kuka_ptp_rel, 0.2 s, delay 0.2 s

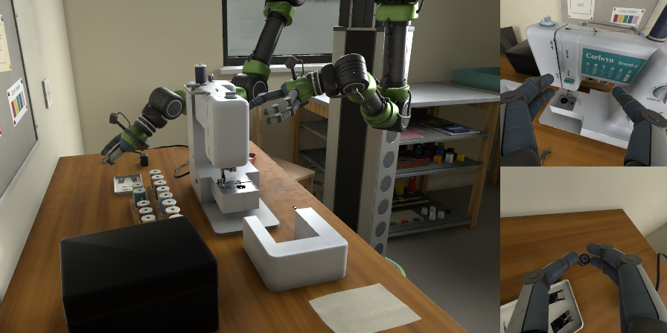R joints -12 25 72 -14 -50 118, 761 -206 64, 48 -66 -58, -60 -73 33, 14, tips 0 -16 145, 12 13 146, -12 17 146. L joints 16 -15 137 64 -78 51, 520 191 234, 93 -13 -34, -14 -99 0, 86, tips 0 52 146, 12 -51 146, -12 -51 146. Torso joints 542. Base. Camera 1106 934 433, -57 -75 -34, -80 60 0

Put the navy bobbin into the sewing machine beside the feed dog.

R: PTP_REL {A1 2.13, A2 -6.81, A3 13.70, A4 11.59, A5 -10.06, A6 -12.41}
R: GRIP(0.0)
R: SET_thumb({thumb_x 0.0, thumb_y 1.6, thumb_z 0.0})
R: SET_middle({middle_x 0.0, middle_y -1.7, middle_z 0.1})
L: PTP_REL {A1 0.02, A2 0.06, A3 -0.09, A4 0.02, A5 -0.02, A6 -0.01}
L: GRIP(85.9)
